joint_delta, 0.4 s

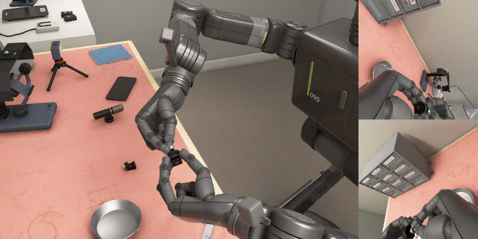R joints 111 25 -92 93 71 -36 135, 595 96 218, 8 96 -27, 91 -19 -38, 0, tips 10 49 121, 18 49 124, 6 43 66, -10 41 59, -21 40 53. L joints 73 50 -52 89 129 -41 71, 594 129 214, -8 -97 23, -84 19 51, 15, tips 14 -29 124, 22 -59 126, 6 -60 125, -10 -43 56, -22 -42 51. Torso joints 211. Camera 771 526 616, -34 -74 -58, -91 42 0

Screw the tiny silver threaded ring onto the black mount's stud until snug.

R500499500499501499499500t506503499i501493497m500501497r500500498l500502498 L499500501499501499499485t503475492i498514495m500510495r499501500l500500500
